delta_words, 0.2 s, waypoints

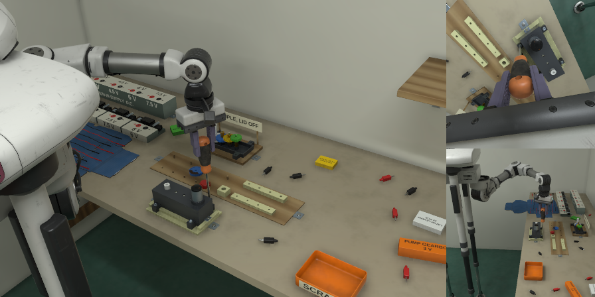R -90 690 1062, 0 100 -1, -86 0 -51, 31. Camera 892, -3 55 84, 100 6 0

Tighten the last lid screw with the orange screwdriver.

R right 2 down 4 away 1 cw 21 close 9
